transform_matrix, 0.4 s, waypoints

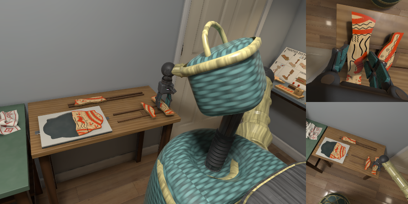R 713 -324 826, 1 0 -100, 18 98 0, 56. Base. Camera -160 361 1516, 70 -49 -53, -51 -85 12
matrix: -0.984 0.180 0.005 0.713 0.180 0.984 0.001 -0.324 -0.005 0.002 -1.000 0.826; gripper: 0.056
base: 0.000 0.000 0.000

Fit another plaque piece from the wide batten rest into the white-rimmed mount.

matrix: -0.984 0.180 0.006 0.717 0.180 0.984 0.000 -0.259 -0.006 0.001 -1.000 0.848; gripper: 0.051
